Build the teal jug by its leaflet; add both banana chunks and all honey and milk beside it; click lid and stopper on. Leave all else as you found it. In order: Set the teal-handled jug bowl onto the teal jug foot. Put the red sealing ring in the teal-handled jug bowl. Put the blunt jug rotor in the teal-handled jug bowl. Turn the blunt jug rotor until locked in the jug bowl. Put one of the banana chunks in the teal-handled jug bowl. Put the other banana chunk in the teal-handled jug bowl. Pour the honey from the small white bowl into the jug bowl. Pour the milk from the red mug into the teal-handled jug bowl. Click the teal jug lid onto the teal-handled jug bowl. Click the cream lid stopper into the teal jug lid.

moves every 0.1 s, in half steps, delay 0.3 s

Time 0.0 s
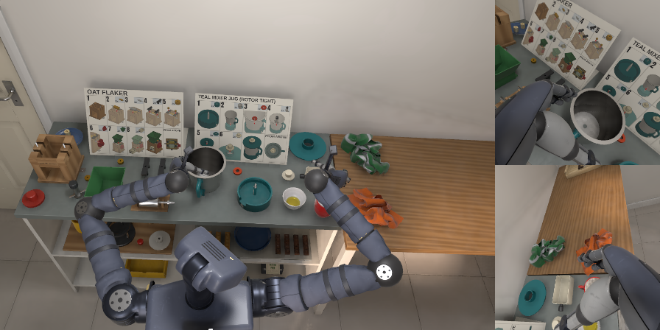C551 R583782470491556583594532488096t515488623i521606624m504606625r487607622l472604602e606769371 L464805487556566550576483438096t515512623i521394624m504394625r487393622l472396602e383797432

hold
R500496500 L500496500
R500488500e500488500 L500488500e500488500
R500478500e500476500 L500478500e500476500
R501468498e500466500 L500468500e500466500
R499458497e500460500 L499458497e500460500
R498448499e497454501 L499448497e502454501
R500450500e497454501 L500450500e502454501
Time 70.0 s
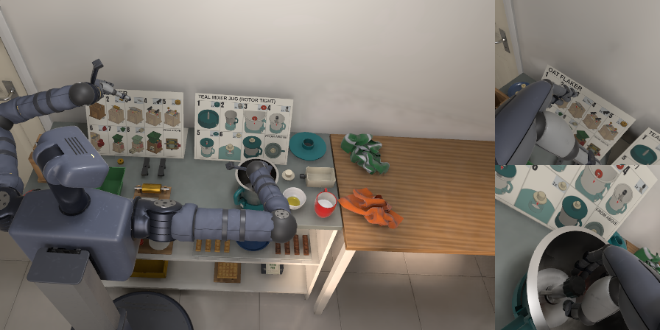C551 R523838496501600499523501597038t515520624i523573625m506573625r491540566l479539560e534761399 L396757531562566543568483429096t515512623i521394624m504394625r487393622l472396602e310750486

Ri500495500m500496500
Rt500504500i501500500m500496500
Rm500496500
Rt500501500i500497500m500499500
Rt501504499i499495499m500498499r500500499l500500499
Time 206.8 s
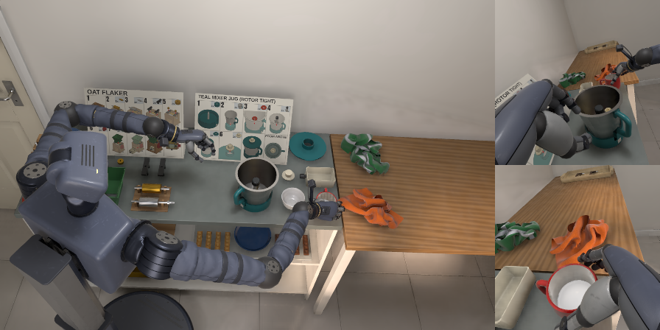C551 R594848479511571570599501483096t515488623i521605624m504607625r488607622l472605602e525797381 L475801496547585475414537465020t515478624i515428625m506457574r490460566l479461560e352771515

Rt500508501i500493501m500495500r500496500l501497502
Rt500509501r500495500
Rt500508501i500493500m500494500r500495500
Rt500506500i500495500m500494500r500495500l500498501
Rt500506500i500495500m500494500r500495500l500497502
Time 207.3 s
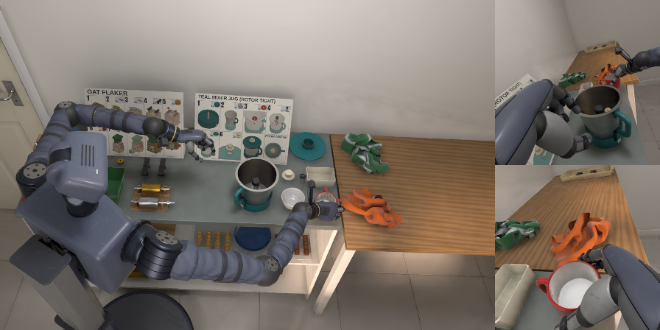C551 R594850479512571570599501483096t515489623i521605624m504606625r488607622l472605602e525798382 L475801496547585475414537465020t515478624i515428625m506457574r490460566l479461560e352771515

Rt500505500i500494500m500494500r500495500
Rt500499500i500499500m500495500r500495500l500498501
Rt500512501i500495501m500497500r500493500l500493503
Rt501535498i499484501m500493500
Rt503553490i499473500m500487500
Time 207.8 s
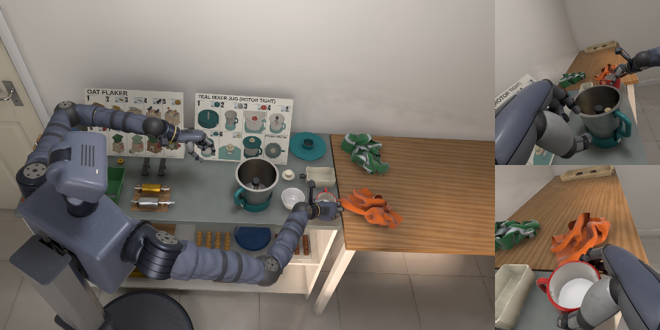C551 R594850479512571569599501483081t515500624i521595625m504597625r488598622l472600605e525798382 L475801496547585475414537465020t515478624i515428625m506457574r490460566l479461560e352771515

Rt504556486i499470498m500484499r500492500
R500500500i499469498l500501500
Ri499468498m500483499
hold
hold
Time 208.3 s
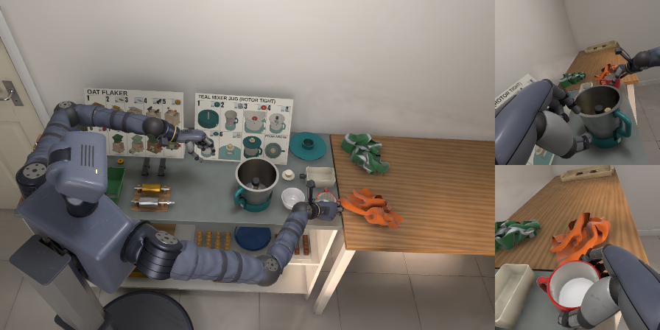C551 R594849479512571570599501483077t515503625i521594625m504596625r488592621l473590609e525798382 L475801496547585475414537465020t515478624i515428625m506457574r490460566l479461560e352771515

R500496500
R500490500
R500474500
R497456501499498497500
R488440501498492495500
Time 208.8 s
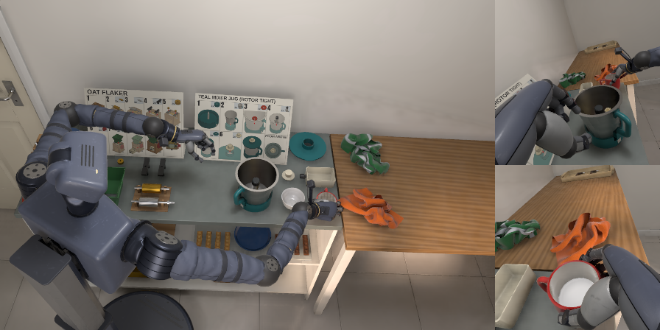C551 R594849479512571569599500483077t515503625i521594625m504596625r487592621l473591608e525798382 L475801496547585475414537465020t515478624i515428625m506457574r490460566l479461560e352771515

R479428501498484495500
R474422503497478492500
R465426507496474489500e516460468
R457430510495470488500e513460469
R454430508495470487500t502554486i500468498r501491500e512464472
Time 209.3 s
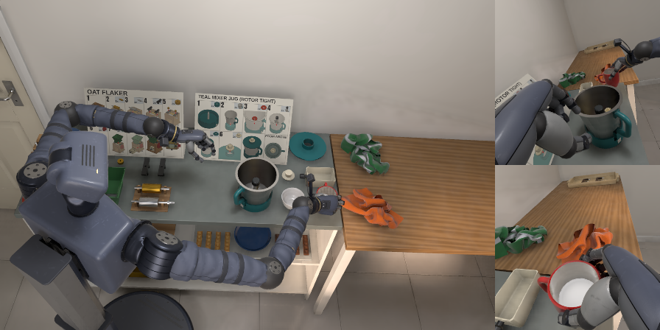C551 R593840480510572569599498487077t515503625i520594625m503596625r487592621l473591608e527794377 L475801496547585475414537465020t515478624i515428625m506457574r490460566l479461560e352771515

R448434510495470487500
R444438510495468488500
R440442513495468488500
R437446514495470488500
R433452514495470488500
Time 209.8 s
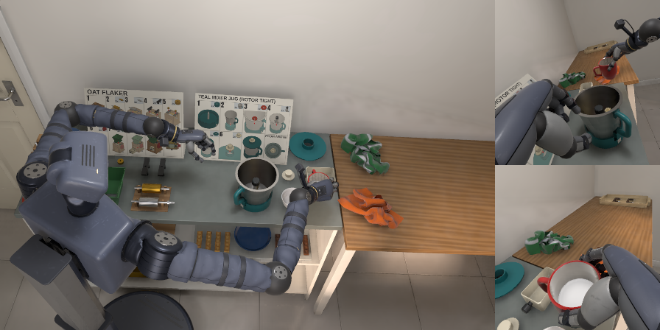C551 R580819482500575566598486516077t514503625i521594625m503596625r487592621l473591608e530784369 L475801496547585475414537465020t515478624i515428625m506457574r490460566l479461560e352771515

R430456514495468487500
R428464515495468487500
R426468514496470489500
R430476514496472491500e503488504
R440482513496476491500e503488504
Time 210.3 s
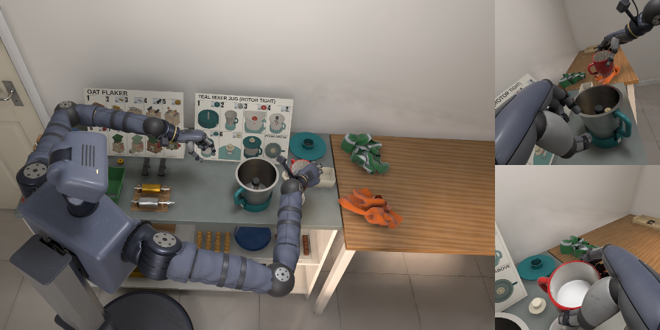C551 R564807486490579561588478542077t514503624i521594625m504596625r487592621l473591608e532778366 L475801496547585475414537465020t515478624i515428625m506457574r490460566l479461560e352771515

R458488508497484492500e502492505
R473492505500490496500
R487494500
R494496499500498500500
hold
